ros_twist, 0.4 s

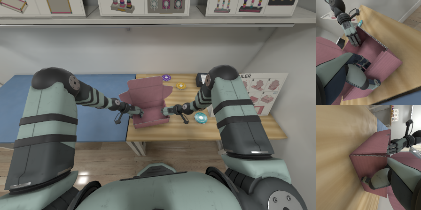R 504 -105 23, 53 4 -85, -4 100 2, 3, tips 13 33 103, 20 48 104, 4 50 104, -10 51 101. L 482 101 39, 6 3 -100, -14 99 2, 44, tips 13 -10 105, 18 -66 105, 4 -67 106, -11 -65 103. Base. Head -6 55. Camera 124 -6 675, 57 -6 -82, -10 -99 0

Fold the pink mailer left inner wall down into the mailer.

right_twist: {linear: {x: 0.000, y: 0.000, z: 0.000}, angular: {x: 0.00, y: 0.00, z: 0.00}}
right_gripper: {position: 0.000}
right_thumb: {thumb_x: 0.000, thumb_y: 0.000, thumb_z: 0.000}
right_index: {index_x: 0.000, index_y: 0.000, index_z: 0.000}
right_middle: {middle_x: 0.000, middle_y: 0.000, middle_z: 0.000}
right_ring: {ring_x: 0.000, ring_y: 0.000, ring_z: 0.000}
left_twist: {linear: {x: 0.005, y: 0.009, z: -0.013}, angular: {x: 0.30, y: -0.56, z: 0.04}}
left_gripper: {position: 0.021}
left_thumb: {thumb_x: 0.001, thumb_y: -0.022, thumb_z: -0.002}
left_index: {index_x: 0.000, index_y: 0.007, index_z: 0.000}
left_middle: {middle_x: 0.001, middle_y: 0.008, middle_z: -0.003}
left_ring: {ring_x: 0.000, ring_y: 0.003, ring_z: 0.000}
cmd_vel: {linear: {x: 0.000, y: 0.000}, angular: {z: 0.000}}
head: {pan: 0.00, tilt: 0.00}
